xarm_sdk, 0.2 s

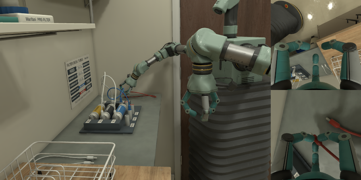R 451 -675 56, 52 -26 -82, -76 31 -58, 12, tips 0 -13 131, 13 6 131, -14 6 132. L 405 383 253, -1 -1 -100, 31 95 -1, 32, tips 0 24 133, 21 -13 132, -21 -13 133. Base. Camera 777 1004 552, -23 -93 -27, -96 26 -6
right.set_servo_cartesian([450.7, -675.4, 55.6, -144.7, -2.1, -113.6])
right.set_gripper_position(71)
right.move_thumb(0.0, -12.6, 130.7)
right.move_index(13.1, 5.7, 130.6)
right.move_middle(-13.7, 6.2, 131.5)
left.set_servo_cartesian([404.7, 383.5, 253.1, -179.5, -0.2, 161.8])
left.set_gripper_position(193)
left.move_thumb(0.0, 24.1, 132.6)
left.move_index(20.7, -12.5, 132.4)
left.move_middle(-20.7, -12.6, 132.8)
base.move(0.0, 0.0, 0.0)

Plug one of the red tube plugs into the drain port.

right.set_servo_cartesian([462.3, -658.9, 82.8, -146.1, -10.5, -104.4])
right.set_gripper_position(0)
right.move_thumb(0.0, -12.6, 131.7)
right.move_index(-2.8, 4.3, 119.6)
right.move_middle(3.3, 2.2, 117.5)
left.set_servo_cartesian([404.6, 383.5, 253.0, -179.5, -0.2, 161.8])
left.move_thumb(0.0, 24.2, 132.6)
left.move_index(20.7, -12.5, 132.3)
left.move_middle(-20.6, -12.2, 132.7)
base.move(0.1, -0.1, 0.0)
